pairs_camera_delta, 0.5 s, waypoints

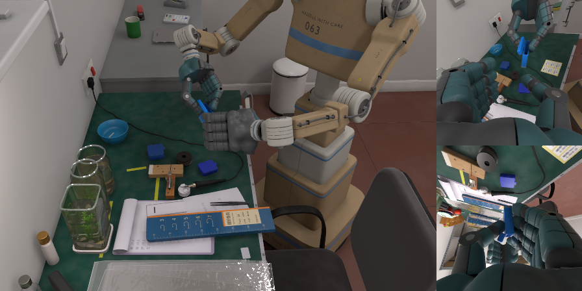R -50 -137 1477, 25 97 -8, 89 -20 40, 12, tips 0 -21 178, 43 16 183, 14 16 183, -14 16 183, -43 16 183. L 1 -55 1320, -62 -7 78, 78 -16 61, 56, tips 0 42 181, 43 -39 183, 14 -39 183, -14 -39 183, -43 -39 183. Camera 1075, 0 -76 -65

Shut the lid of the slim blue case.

R: position x=+54 y=+16 z=-7 rotation rx=+3.4 ry=-17.6 rz=+11.7 grip=-12 thumb thumb_x=+0 thumb_y=+14 thumb_z=-5 index index_x=+0 index_y=-9 index_z=-3 middle middle_x=+0 middle_y=-11 middle_z=-5 ring ring_x=+0 ring_y=-12 ring_z=-5 little little_x=+0 little_y=-9 little_z=-3 | L: position x=+0 y=+0 z=+0 rotation rx=-0.1 ry=+0.0 rz=+0.0 grip=+1 thumb thumb_x=+0 thumb_y=+0 thumb_z=+0 index index_x=+0 index_y=+0 index_z=+0 ring ring_x=+0 ring_y=-1 ring_z=+0
